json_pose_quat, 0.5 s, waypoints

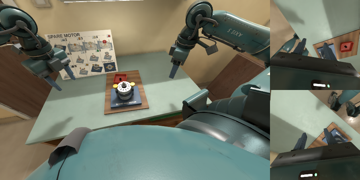R 303 -366 212, 1 -1 -100, -50 87 -1, 59. L 476 83 210, 0 0 -100, 57 -82 0, 59. Base. Head -29 50. Camera 96 -38 481, 56 -32 -76, -49 -87 0
{"right": {"position": [0.303, -0.366, 0.212], "rotation": [0.004, -0.256, 0.967, -0.006], "gripper": 0.059}, "left": {"position": [0.476, 0.083, 0.210], "rotation": [0.002, -0.954, -0.300, -0.001], "gripper": 0.059}, "base": [0.000, 0.000, 0.000], "head": [-0.514, 0.870]}

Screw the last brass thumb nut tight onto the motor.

{"done": true}
